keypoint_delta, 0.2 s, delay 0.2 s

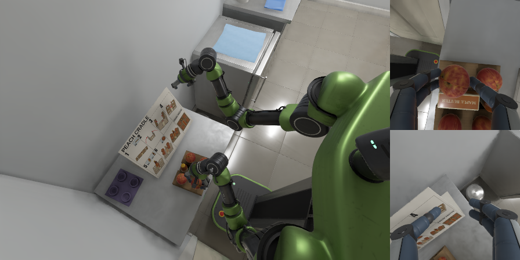R -98 738 621, -30 90 30, 86 12 50, 51, tips 0 -35 145, 12 34 146, -12 33 146. L -32 934 156, -12 95 -29, -93 -1 36, 49, tips 0 33 145, 12 -33 146, -12 -33 146. Base. Camera 1036, -4 90 44, 100 4 0

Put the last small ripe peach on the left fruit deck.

R500500500497499498504500502t500500500i500500500m500500500 L498518500514499495487499506t500492499i500506499m500506499 B500500500
